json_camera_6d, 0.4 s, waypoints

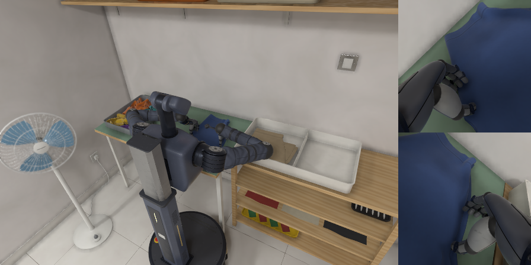R 163 61 1732, 0 76 65, 42 -59 69, 69, tips 15 5 124, 21 89 125, 4 88 125, -13 89 122, -27 91 109. L -34 -5 1846, 10 78 61, -55 56 -62, 43, tips 15 -17 124, 21 -76 125, 4 -75 125, -13 -70 121, -27 -72 109. Base. Camera 1880, -9 -79 -60
{"right": {"position": [0.163, 0.061, 1.732], "rotation": [-0.909, -0.271, 0.316, 0.417, -0.590, 0.692], "gripper": 0.069, "thumb": [0.015, 0.005, 0.124], "index": [0.021, 0.089, 0.125], "middle": [0.004, 0.088, 0.125], "ring": [-0.013, 0.089, 0.122], "little": [-0.027, 0.091, 0.109]}, "left": {"position": [-0.034, -0.005, 1.846], "rotation": [0.830, 0.273, -0.487, -0.549, 0.559, -0.622], "gripper": 0.043, "thumb": [0.015, -0.017, 0.124], "index": [0.021, -0.076, 0.125], "middle": [0.004, -0.075, 0.125], "ring": [-0.013, -0.070, 0.121], "little": [-0.027, -0.072, 0.109]}, "base": [0.000, 0.000, 0.000]}

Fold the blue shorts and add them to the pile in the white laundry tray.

{"right": {"position": [0.163, 0.065, 1.735], "rotation": [-0.909, -0.270, 0.317, 0.416, -0.593, 0.689], "gripper": 0.069, "thumb": [0.015, 0.006, 0.124], "index": [0.021, 0.088, 0.125], "middle": [0.004, 0.089, 0.126], "ring": [-0.013, 0.090, 0.122], "little": [-0.027, 0.091, 0.108]}, "left": {"position": [-0.036, -0.006, 1.846], "rotation": [0.830, 0.273, -0.487, -0.549, 0.556, -0.624], "gripper": 0.051, "thumb": [0.015, -0.011, 0.125], "index": [0.021, -0.082, 0.126], "middle": [0.004, -0.081, 0.126], "ring": [-0.013, -0.079, 0.122], "little": [-0.028, -0.081, 0.110]}, "base": [0.000, 0.000, 0.001]}
